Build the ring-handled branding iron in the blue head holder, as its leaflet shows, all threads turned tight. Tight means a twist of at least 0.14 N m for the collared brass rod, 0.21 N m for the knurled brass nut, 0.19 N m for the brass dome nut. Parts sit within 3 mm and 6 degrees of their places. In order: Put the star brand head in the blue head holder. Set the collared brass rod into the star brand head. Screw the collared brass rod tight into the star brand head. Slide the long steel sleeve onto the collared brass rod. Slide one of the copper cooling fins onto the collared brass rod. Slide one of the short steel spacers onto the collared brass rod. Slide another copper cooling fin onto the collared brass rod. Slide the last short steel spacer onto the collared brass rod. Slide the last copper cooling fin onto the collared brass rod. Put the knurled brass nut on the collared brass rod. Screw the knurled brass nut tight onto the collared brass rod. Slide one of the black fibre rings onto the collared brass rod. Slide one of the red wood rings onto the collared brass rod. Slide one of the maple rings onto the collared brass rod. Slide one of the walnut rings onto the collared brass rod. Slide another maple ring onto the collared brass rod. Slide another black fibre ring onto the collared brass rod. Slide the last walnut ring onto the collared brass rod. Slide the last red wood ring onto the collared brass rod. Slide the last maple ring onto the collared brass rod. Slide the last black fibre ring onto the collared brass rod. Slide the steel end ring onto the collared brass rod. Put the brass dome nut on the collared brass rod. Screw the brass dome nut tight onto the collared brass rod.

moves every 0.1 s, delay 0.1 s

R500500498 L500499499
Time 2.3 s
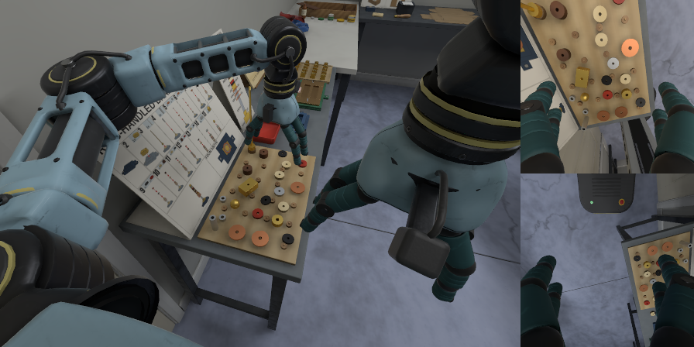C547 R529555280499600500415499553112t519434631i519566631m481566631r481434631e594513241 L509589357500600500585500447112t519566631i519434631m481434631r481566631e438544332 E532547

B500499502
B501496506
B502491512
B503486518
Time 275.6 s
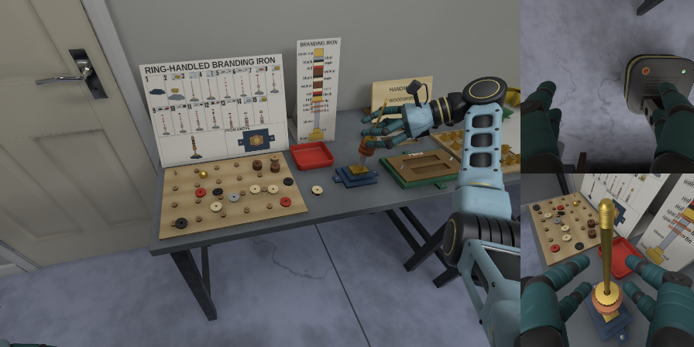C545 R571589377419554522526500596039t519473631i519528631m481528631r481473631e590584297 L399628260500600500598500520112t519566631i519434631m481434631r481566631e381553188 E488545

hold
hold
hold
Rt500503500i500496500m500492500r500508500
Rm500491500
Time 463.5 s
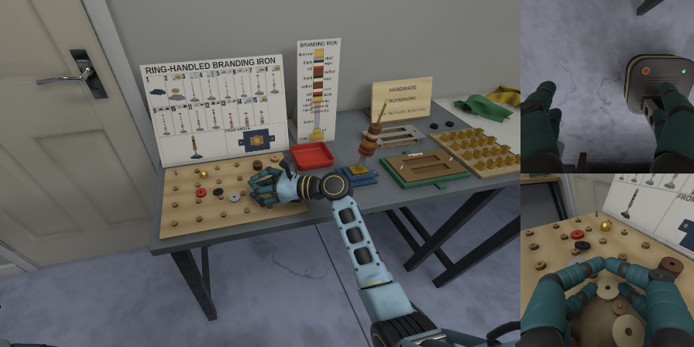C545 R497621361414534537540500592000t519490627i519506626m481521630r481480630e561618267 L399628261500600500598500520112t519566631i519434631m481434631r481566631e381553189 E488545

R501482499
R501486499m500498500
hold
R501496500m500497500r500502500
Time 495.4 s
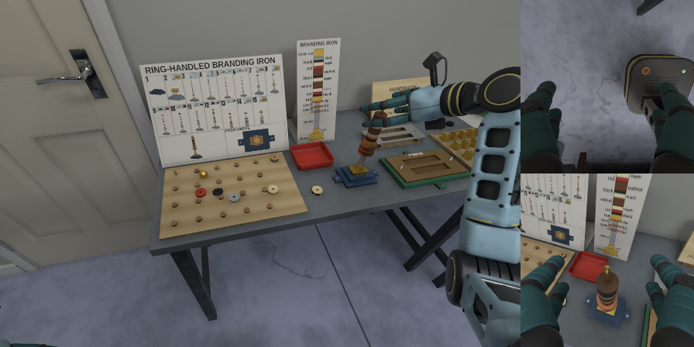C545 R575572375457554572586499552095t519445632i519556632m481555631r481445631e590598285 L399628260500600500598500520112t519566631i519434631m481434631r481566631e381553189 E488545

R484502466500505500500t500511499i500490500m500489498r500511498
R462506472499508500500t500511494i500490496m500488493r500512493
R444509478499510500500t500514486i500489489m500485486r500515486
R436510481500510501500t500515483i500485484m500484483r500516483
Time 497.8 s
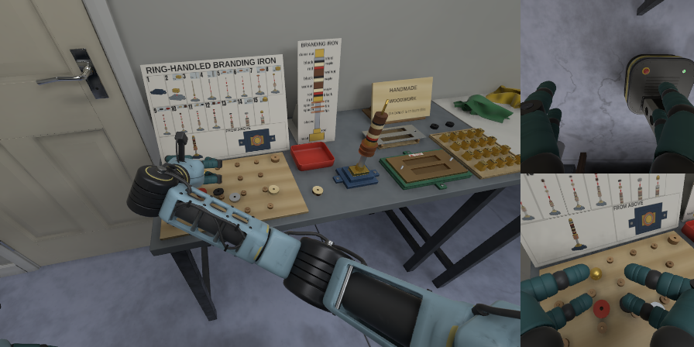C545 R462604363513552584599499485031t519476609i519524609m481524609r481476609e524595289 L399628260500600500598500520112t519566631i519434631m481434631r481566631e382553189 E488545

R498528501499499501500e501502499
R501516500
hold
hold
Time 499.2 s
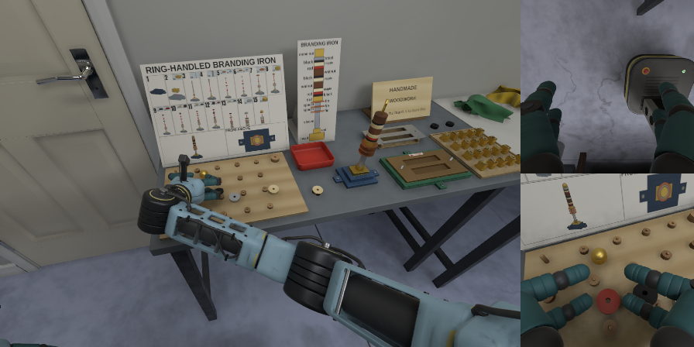C545 R460621363513553584599500485031t519476609i519524609m481524609r481476609e524596288 L399628260500600500598500520112t519566631i519434631m481434631r481566631e381553189 E488545

hold
R501500499
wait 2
Rt500505500i500495500m500495500r500505500
hold
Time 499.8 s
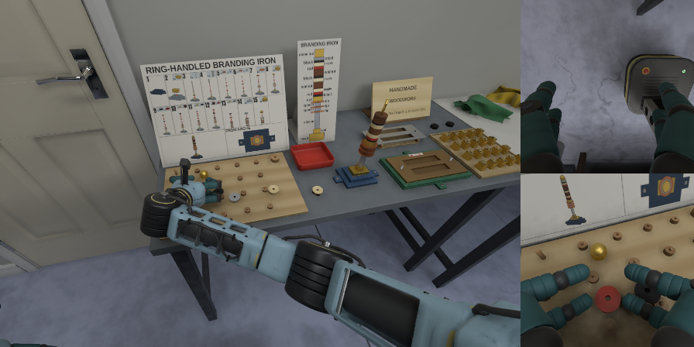C545 R460623363513553584599500485031t519476609i519524609m481524609r481476609e524596289 L399628260500600500598500520112t519566631i519434631m481434631r481566631e381553189 E488545

Rt500505500i500495500m500495500r500505500
Rt500505500i500495500m500495500r500505500
Rt500504500i500495500m500495500r500505500
Rt500503499i500495498m500495498r500505498
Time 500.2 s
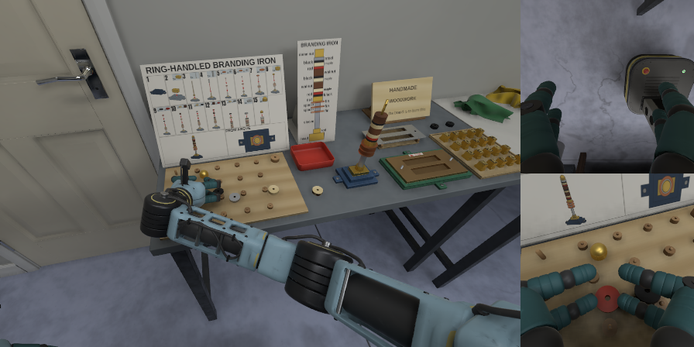C545 R460623363513553584599500485018t519483609i519517609m481518609r481482609e524596289 L399628260500600500598500520112t519566631i519434631m481434631r481566631e381553189 E488545

Rt500503497i500494496m500494496r500506496
Rt500504497i500494496m500492495r500508495
R501496500t500504498i500495497m500491495r500509495
R501490500
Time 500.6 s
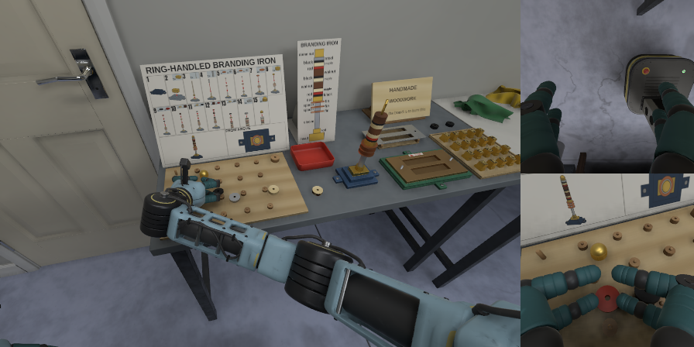C545 R460623363513553584599500485007t519487606i519511605m481517609r481483609e524596289 L399628260500600500598500520112t519566631i519434631m481434631r481566631e381553189 E488545

R501484499t500497503i500504504m500497500r500503500
R501482499i500505504
R502485499m500496499
Rr500504499
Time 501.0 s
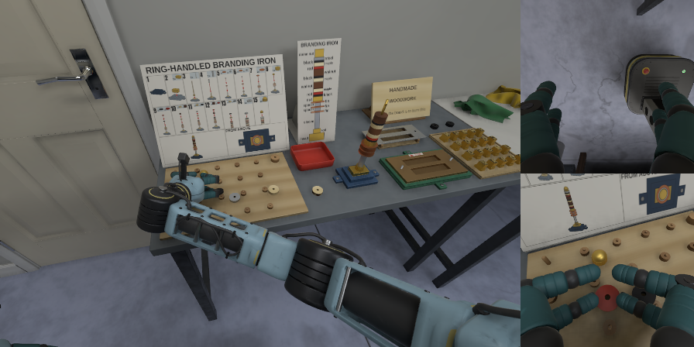C545 R460619363512553584599500485010t519486608i519512607m481517610r481483610e524595289 L399628260500600500598500520112t519566631i519434631m481434631r481566631e381553189 E488545

Rr500504498
Rm500495498r500505498
Rr500505497
Rm500495497r500506496
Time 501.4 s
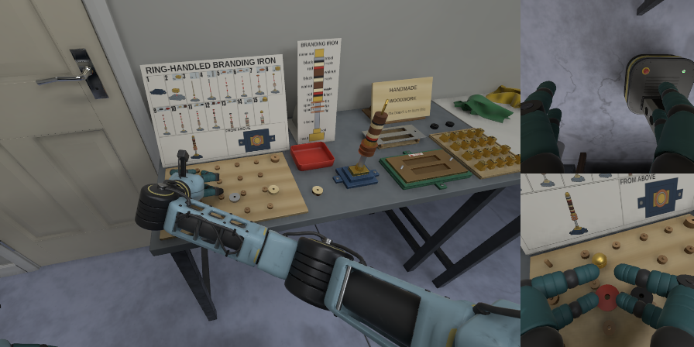C545 R460617363513553584599500485013t519485609i519514609m481517611r481483611e524595290 L399628260500600500598500520112t519566631i519434631m481434631r481566631e381553189 E488545

R501497499m500494496
R501488499r500507496
R502475499m500493496
R508461500r500507495
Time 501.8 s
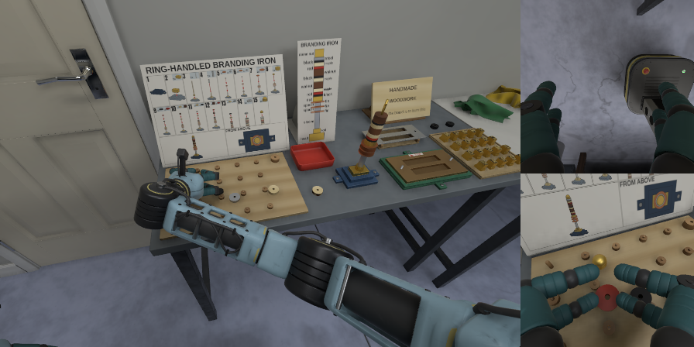C545 R460615363513553584599500485013t519485609i519514609m481517611r481483611e524595290 L399628260500600500598500520112t519566631i519434631m481434631r481566631e381553189 E488545

R517453502500499500500m500493495r500508495e512494514
R533454505499494500500m500492495
R547460507499490500500r500508494
R556466508499488499500m500492494r500508494
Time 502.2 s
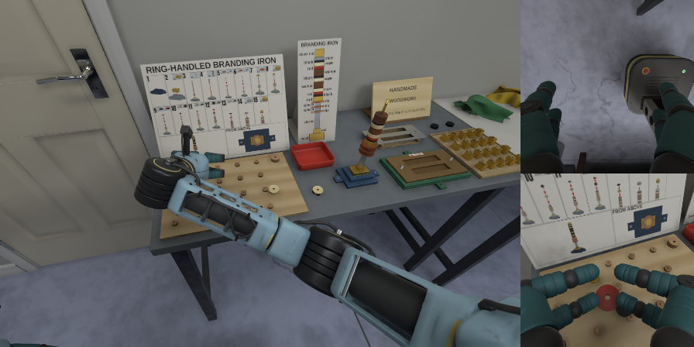C545 R466600364509554584599500489013t519485609i519514609m481517610r481483610e528594294 L399628260500600500598500520112t519566631i519434631m481434631r481566631e382553189 E488545

R560469509500488499500m500491494r500509494e556509511
R560470509500488499500e556505509
R560470509500488499500e555502507
R561471509499488499500m500490493e552500504
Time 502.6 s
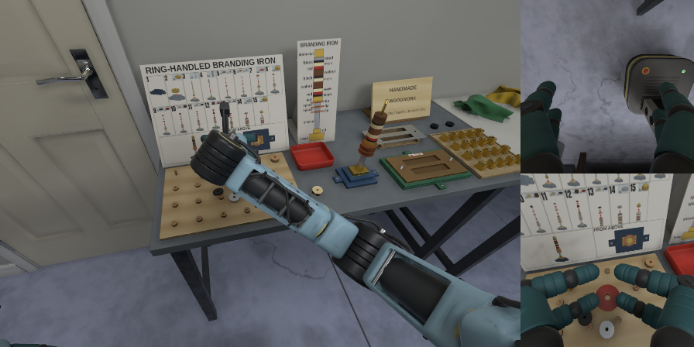C545 R485590367497554584600500504013t519485609i519514609m481517610r481483610e547598298 L399628260500600500598500520112t519566631i519434631m481434631r481566631e381553189 E488545

R561471510499488499500r500510494e550497502
R561470510499488499500e549494500
R561470509499488499500r500510493e547492498
R561470509499488499500m500489492r500511493e545491497
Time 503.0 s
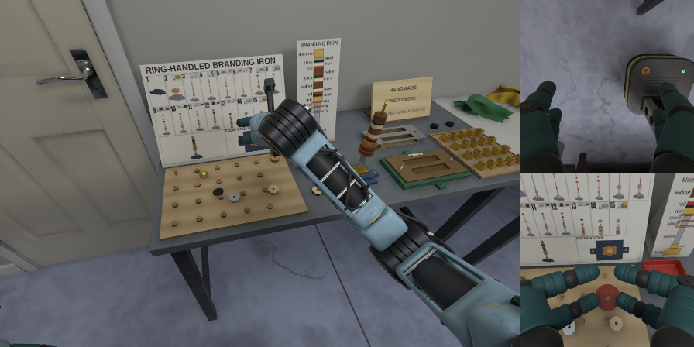C545 R505580370485555582598499519013t519485609i519514609m481517610r481483610e564597298 L399628260500600500598500520112t519566631i519434631m481434631r481566631e381553189 E488545

R561470509499489500500e543489496
R560470509500489500500
R560470509499489500500m500488491
R560470508499488499500r500512492
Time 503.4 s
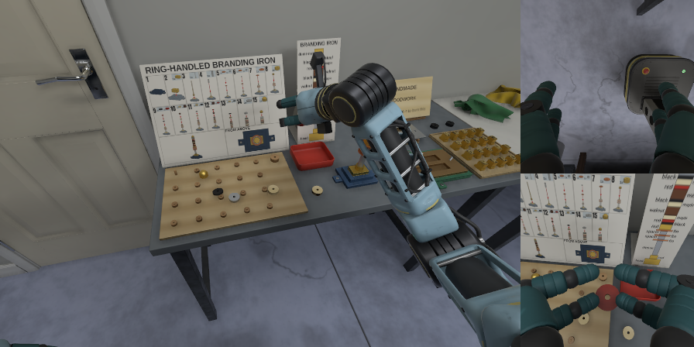C545 R525570373474556579595499532013t519485609i519514609m481517610r481483610e579594297 L399628260500600500598500520112t519566631i519434631m481434631r481566631e381553189 E488545

R560470508499488499500
R559471508500487500500
R558472509500487500500m500487491r500513491
R556477508500490500500
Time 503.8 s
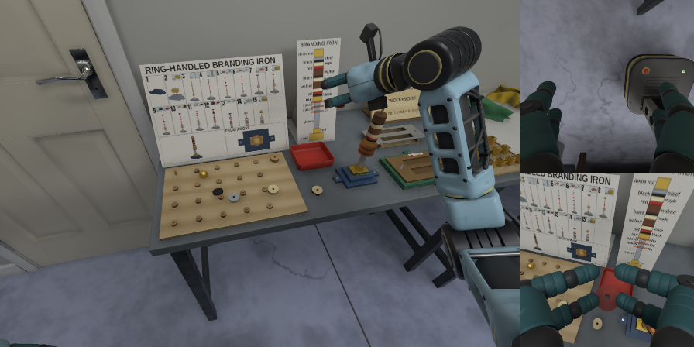C545 R545560376463557573589499546013t519485609i519514609m481517610r481483610e589588295 L399628260500600500598500520112t519566631i519434631m481434631r481566631e381553189 E488545

R552483507500494500500m500487490
R545492506500497500500
R539498505m500486490r500514490
R534503504
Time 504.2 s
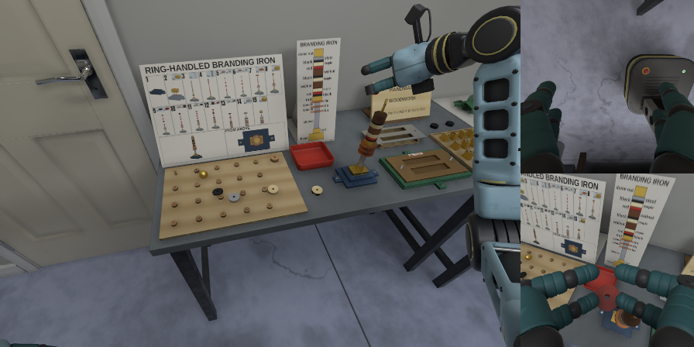C545 R562555379457557570585499553013t519485609i519514609m481517610r481483610e595583294 L399628260500600500598500520112t519566631i519434631m481434631r481566631e381553189 E488545

R529506504m500486489
R519509502m500485489r500515489
R511511501
R504508500
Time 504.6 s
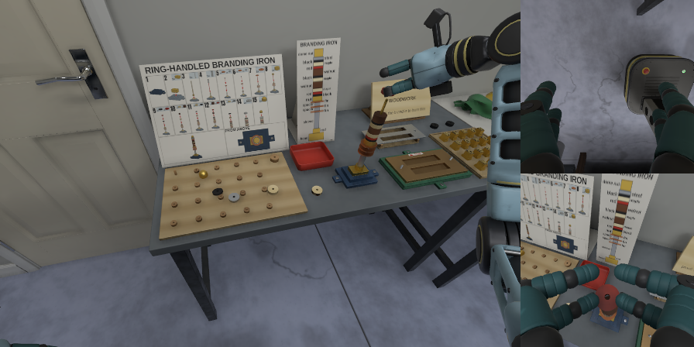C545 R571557380457557570585499553013t519485609i519514609m481517610r481483610e597583292 L399628260500600500598500520112t519566631i519434631m481434631r481566631e381553189 E488545

R501505499m500485488
Rm500484488r500516488
hold
hold
Rm500484487r500517487
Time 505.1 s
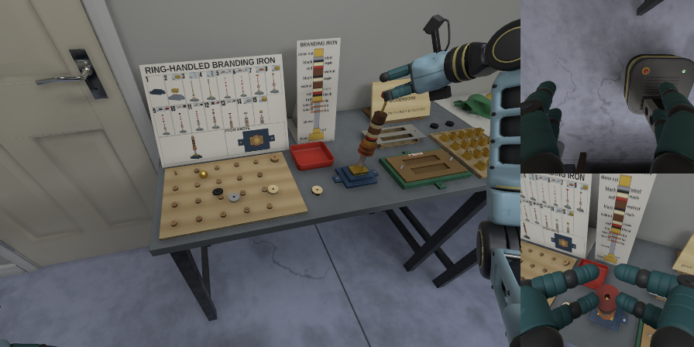C545 R571559380458557570585499553013t519485609i519514609m481517610r481483610e598584291 L399628260500600500598500520112t519566631i519434631m481434631r481566631e381553189 E488545

hold
Rm500483487
R500501499
R500503499m500483486r500518486
R500506499
R500506499m500482486
hold
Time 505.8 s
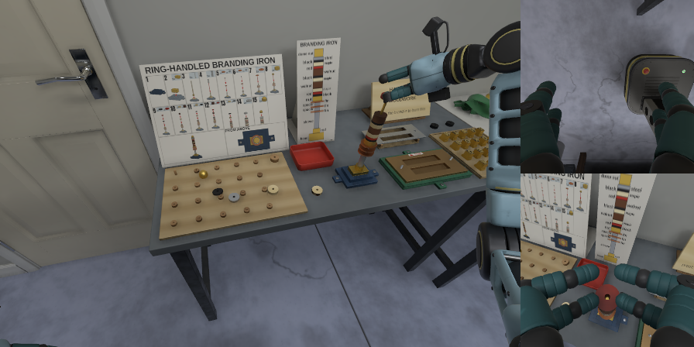C545 R571560380458557570585498553013t519485609i519514609m481517610r481483610e598585291 L399628260500600500598500520112t519566631i519434631m481434631r481566631e381553189 E488545

Rm500482485r500519485
hold
Rm500481485
Rr500519484
R501501499m500481484r500520484
R501509499
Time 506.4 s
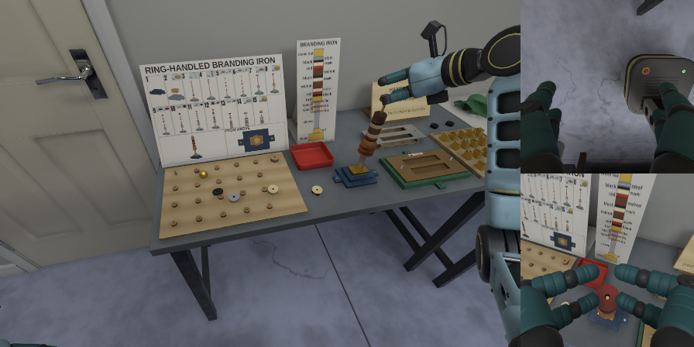C545 R571561380458557570585499553013t519485609i519514609m481517610r481483610e598586290 L399628260500600500598500520112t519566631i519434631m481434631r481566631e381553189 E488545

R500518499r500520483
R500523499m500480483
R500526499
R501517500r500521483
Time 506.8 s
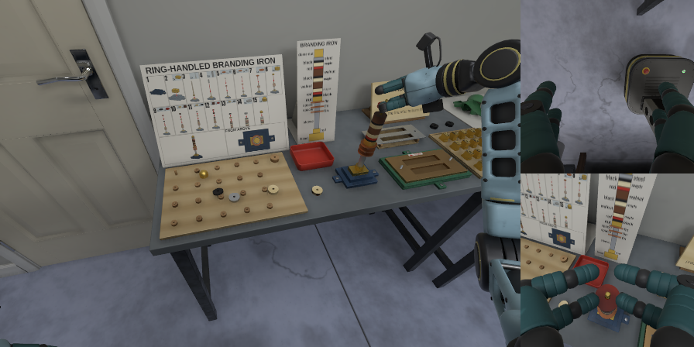C545 R571567380458557570585499553013t519485609i519514609m481517610r481483610e598588289 L399628261500600500598500520112t519566631i519434631m481434631r481566631e381553189 E488545

Rr500521482
Rm500479482
R500500499
hold
Rm500479481r500522481
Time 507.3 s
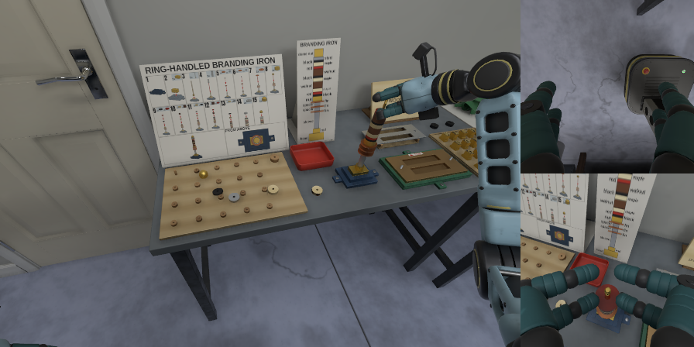C545 R571570380458557570585498553013t519485609i519514609m481517610r481483610e597591286 L399628260500600500598500520112t519566631i519434631m481434631r481566631e381553189 E488545

hold
Ri500501501m500498500r500502500
Rt500495508i500506508m500504507r500496507
Rt500480519i500521519m500519518r500481518
Rt500463521i500539522m500538521r500462521
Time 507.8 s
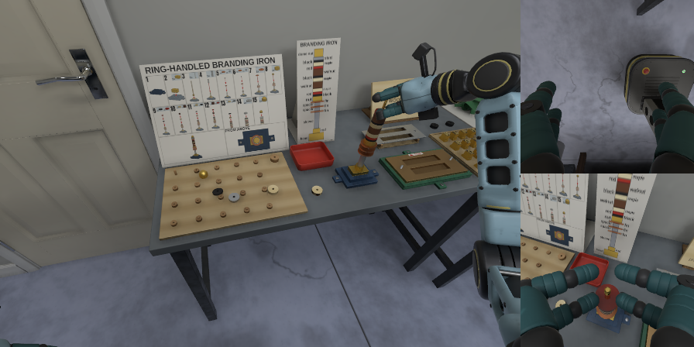C545 R571570380458557570585498553016t519484611i519516611m481517611r481483611e597591286 L399628260500600500598500520112t519566631i519434631m481434631r481566631e381553189 E488545

Rt500458513i500541515m500540515r500460515
Ri500533505m500533505r500467505
hold
Rt500494499
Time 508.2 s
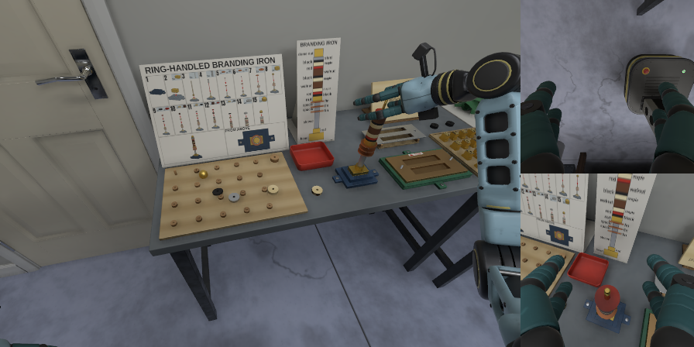C545 R571570380458557570585498553102t519440632i519558632m481558632r481443632e597591286 L399628260500600500598500520112t519566631i519434631m481434631r481566631e381553189 E488545

Rm500503499r500497499
R501499497t500504500i500495500m500495500r500505500
R506498489t500512500i500489500m500488500r500512500
R512497479t500512500i500489500
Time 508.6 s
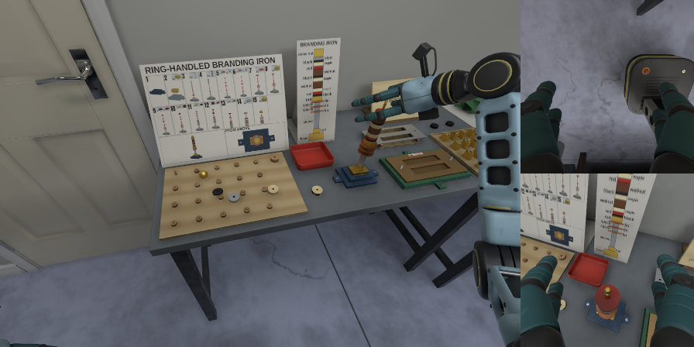C545 R572570380458557570585498553109t519437631i519563632m481563632r481437632e597591286 L399628260500600500598500520112t519566631i519434631m481434631r481566631e381553189 E488545

R517496469t500511499i500490499m500490499r500510499
R516495463t500511499i500490499m500490499r500510499
R499494458t500512500i500489500m500489500r500510500
R478494456t500513500i500488500m500488500r500512500
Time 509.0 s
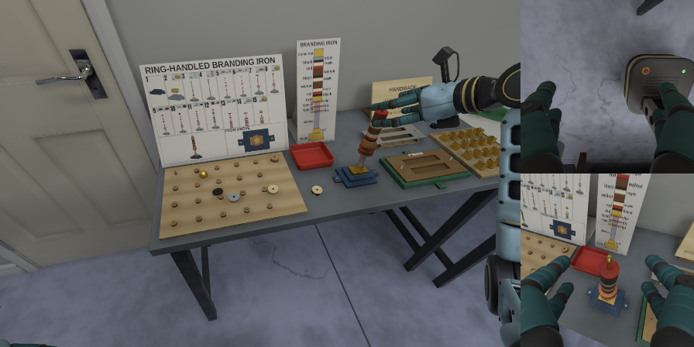C545 R576569370458557571585498552080t519453631i519549631m481549631r481451631e600593281 L399628260500600500598500520112t519566631i519434631m481434631r481566631e381553189 E488545

R458498460t500513500i500488500m500488500r500512500
R447505467500498501500t500512500i500489500m500489500r500511500
R442515480502494503500t500505500i500488500m500488500r500512500
R441524490504490505500t500505500i500489500m500490500r500511500
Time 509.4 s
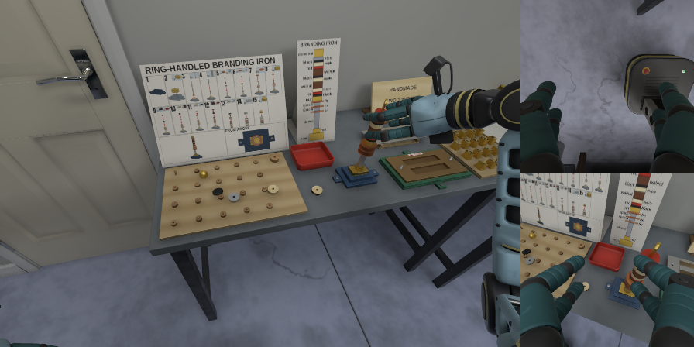C545 R565568359458557571585498552054t519467631i519538631m481538631r481462631e599598276 L399628261500600500598500520112t519566631i519434631m481434631r481566631e381553189 E488545

R442530498505488506500t500504500i500495500m500495500r500505500
R442533501506488507500t500501500
R442533503506488507500t500507499i500490498m500490498r500510498
R442534504506489507500t500501500i500499500m500499500r500501500
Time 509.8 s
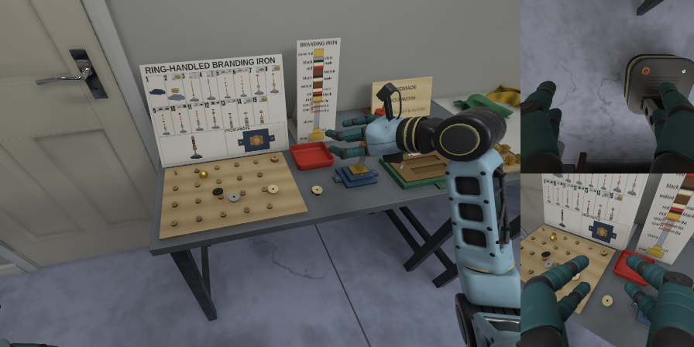C545 R543579357445550568578500563041t519472631i519529631m481529631r481471631e591606272 L399628261500600500598500520112t519566631i519434631m481434631r481566631e381553189 E488545

R443534504506489507500t500506499i500491498m500491498r500509498
R444535504506489507500t500498500i500502500m500502500r500498500
R447538504506488507500
R451541503507489506500t500497501i500504501m500504501r500496501
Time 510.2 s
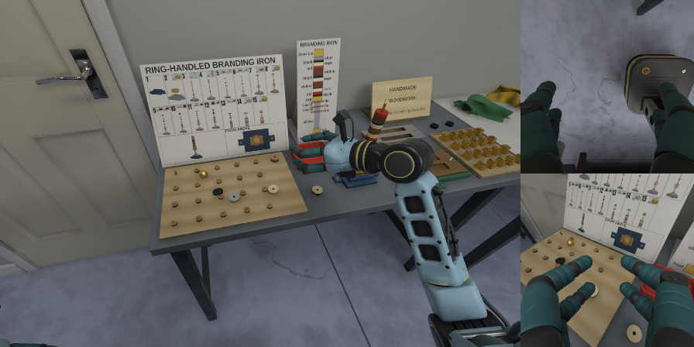C545 R523590359434541563569501572032t519475630i519524630m481524630r481476630e583613268 L399628261500600500598500520112t519566631i519434631m481434631r481566631e381553189 E488545

R462547502505492505500
R473550501
R485545500
R493536499
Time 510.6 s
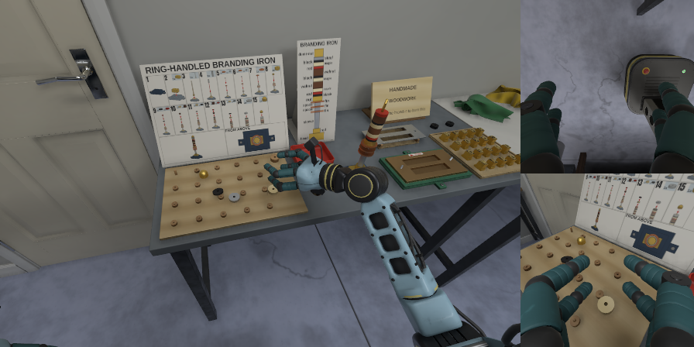C545 R511606360427534558562501578038t519473631i519527631m481527631r481473631e577617263 L399628261500600500598500520112t519566631i519434631m481434631r481566631e381553189 E488545

R498522499
hold
hold
hold
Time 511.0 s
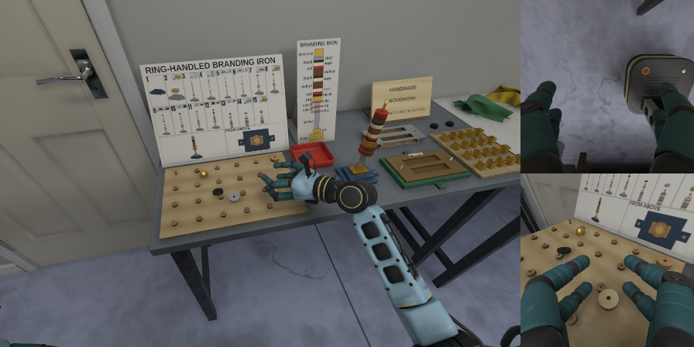C545 R510613360426534558562501578038t519473631i519527631m481527631r481473631e575618260 L399628261500600500598500520112t519566631i519434631m481434631r481566631e381553189 E488545

hold
R501505499
R501510500
R501514500
R500515500
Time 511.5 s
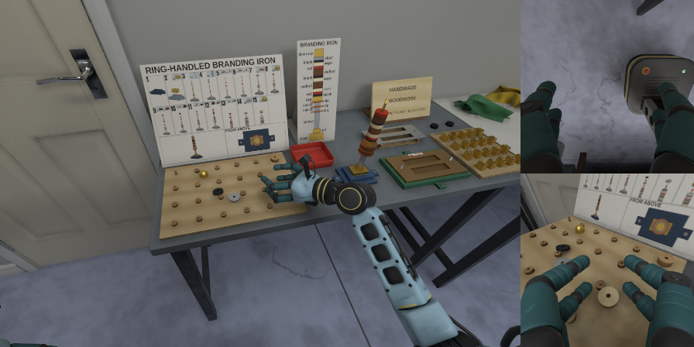C545 R510616361426534558562500578038t519473631i519527631m481527631r481473631e575618260 L399628261500600500598500520112t519566631i519434631m481434631r481566631e381553189 E488545

R500515500
R500513499
R501509499
hold
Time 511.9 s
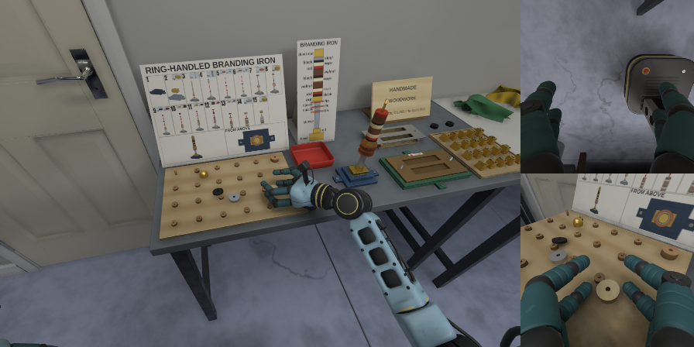C545 R510620361426534558562500578038t519473631i519527631m481527631r481473631e575618258 L399628261500600500598500520112t519566631i519434631m481434631r481566631e381553189 E488545

hold
hold
Rt500505500i500495500m500495500r500505500
hold
Rt500505500i500495500r500505500
